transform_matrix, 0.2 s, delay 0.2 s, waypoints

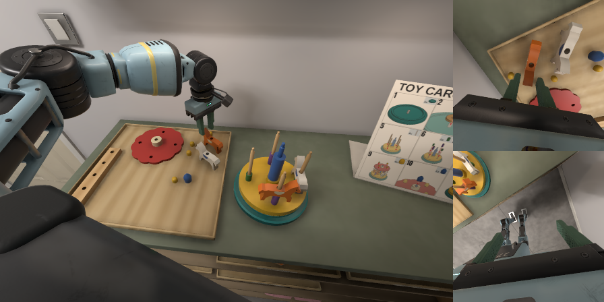R 300 -246 364, 0 0 -100, 0 -100 0, 110. L 609 291 86, 0 0 -100, -94 33 0, 32. Base. Head 23 46. Camera 176 31 490, 64 27 -72, 39 -92 0
right matrix: 1.000 0.000 0.000 0.300 0.000 -1.000 0.001 -0.246 0.000 -0.001 -1.000 0.364; gripper: 0.110
left matrix: -0.331 -0.944 -0.003 0.609 -0.944 0.331 0.001 0.291 0.000 0.003 -1.000 0.086; gripper: 0.032
base: 0.000 0.000 0.000
head: 0.400 0.801

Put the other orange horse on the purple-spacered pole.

right matrix: 1.000 -0.001 0.001 0.299 -0.001 -1.000 0.000 -0.245 0.001 0.000 -1.000 0.364
left matrix: -0.331 -0.944 -0.002 0.609 -0.944 0.331 0.002 0.291 -0.001 0.003 -1.000 0.064
base: 0.001 -0.001 0.000
